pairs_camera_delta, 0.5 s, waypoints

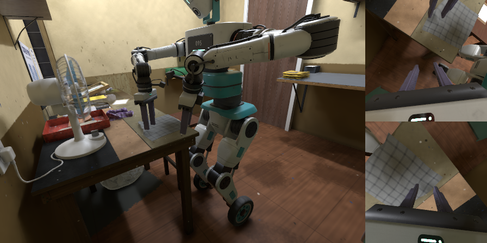R -160 16 848, 5 93 37, -33 37 -87, 50. L 11 19 689, -11 77 63, 29 -58 76, 50. Base. Camera 1134, -6 -92 -38

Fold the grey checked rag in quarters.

R: position x=-41 y=-81 z=+158 rotation rx=+2.0 ry=+24.6 rz=+9.5 | L: position x=+0 y=+1 z=+0 | base forward=+0 left=+0 turn_left=+0.0
